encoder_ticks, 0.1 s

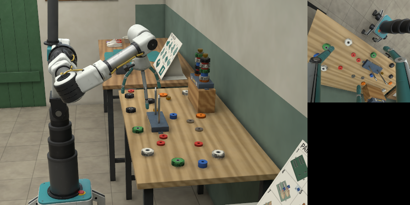R joints 44 89 -14 107 -71 105 111, 392 -390 279, 9 25 -97, -3 97 24, 175, tips 0 -96 200, 83 48 200, -83 48 200. Torso joints 303. Base. Camera 107 -2214 917, 17 92 -34, 98 -18 0
2552,3060,1883,3262,1239,3241,3317,175,0,-96,200,83,48,200,-83,48,200,303,0,0,2048

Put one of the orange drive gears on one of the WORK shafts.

2664,2962,1787,3258,1197,3284,3265,175,0,-96,200,83,48,200,-83,48,200,304,0,0,2048
